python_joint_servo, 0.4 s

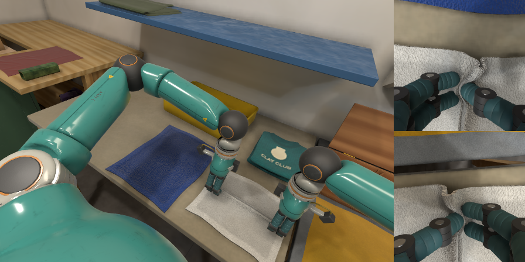R joints 118 76 -74 125 101 -88 -103, 431 -176 832, 0 0 -100, -100 2 0, 0, tips 0 -4 144, 12 11 145, -12 12 145. L joints 134 49 -88 111 -75 79 88, 433 14 832, -1 -1 -100, 100 -1 -1, 0, tips 0 10 143, 12 -8 144, -12 -7 145. Torso joints 314. Base. Camera 61 -99 1342, 68 38 -62, 55 -83 10
right.servo_j([2.059, 1.334, -1.283, 2.182, 1.759, -1.538, -1.805])
right.gripper.move(0.000)
right.move_thumb(0.000, -0.004, 0.144)
right.move_index(0.012, 0.011, 0.145)
right.move_middle(-0.012, 0.012, 0.145)
left.servo_j([2.347, 0.850, -1.533, 1.936, -1.313, 1.384, 1.544])
left.gripper.move(0.000)
left.move_thumb(0.000, 0.010, 0.143)
left.move_index(0.012, -0.008, 0.144)
left.move_middle(-0.012, -0.007, 0.145)
torso.move(0.314)
base.move(0.000, 0.000, 0.000)

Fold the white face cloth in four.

right.servo_j([2.196, 1.337, -1.238, 2.097, 1.842, -1.641, -1.839])
right.move_thumb(0.000, 0.018, 0.130)
right.move_index(0.012, -0.006, 0.137)
right.move_middle(-0.012, -0.005, 0.138)
left.servo_j([2.449, 0.874, -1.473, 1.855, -1.241, 1.487, 1.479])
left.move_thumb(0.000, -0.009, 0.132)
left.move_index(0.012, 0.006, 0.137)
left.move_middle(-0.012, 0.010, 0.137)
